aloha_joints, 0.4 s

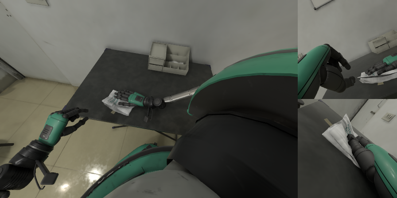R joints 34 69 -79 115 124 23 -68, 415 -163 715, 38 24 -89, 76 48 45, 30, tips 55 104 74, 26 143 97, 4 153 102, -18 145 97, -40 123 86. L joints 1 58 -32 127 -29 9 80, 385 42 879, 32 -70 -64, -48 46 -75, 9, tips 15 -30 124, 15 -63 126, 6 -43 74, -10 -40 66, -21 -39 60. Torso joints 237. Camera 116 -45 1275, 40 -38 -84, -59 -80 8
[0.013, 1.012, -0.558, 2.218, -0.512, 0.165, 1.401, 0.09, 0.015, -0.030, 0.124, 0.015, -0.063, 0.126, 0.006, -0.043, 0.074, -0.010, -0.040, 0.066, -0.021, -0.039, 0.060, 0.587, 1.204, -1.385, 1.998, 2.172, 0.399, -1.181, 0.31, 0.055, 0.104, 0.074, 0.026, 0.143, 0.097, 0.004, 0.153, 0.102, -0.018, 0.145, 0.097, -0.040, 0.123, 0.086, 0.237]

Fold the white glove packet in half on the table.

[-0.021, 1.037, -0.500, 2.234, -0.515, 0.184, 1.433, 0.10, 0.015, -0.029, 0.124, 0.015, -0.064, 0.125, 0.006, -0.043, 0.074, -0.010, -0.040, 0.065, -0.021, -0.039, 0.059, 0.589, 1.204, -1.386, 2.000, 2.177, 0.399, -1.187, 0.31, 0.055, 0.104, 0.074, 0.027, 0.143, 0.097, 0.004, 0.153, 0.102, -0.018, 0.145, 0.097, -0.040, 0.123, 0.086, 0.237]
